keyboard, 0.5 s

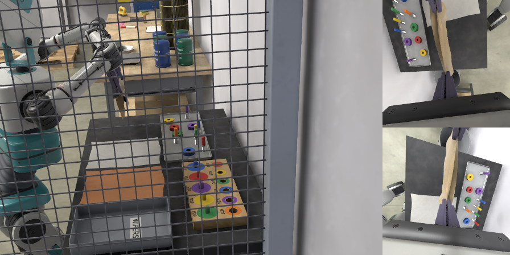R -344 691 2026, 28 96 3, 95 -28 10, 3. L -362 691 2213, 28 96 3, -95 28 -11, 2. Base. Camera 1756, -2 40 92, 100 5 0

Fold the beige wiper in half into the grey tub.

R> d1 r13 s2 i1 l11 z2 L> d1 r12 s2 i1 l11 x2
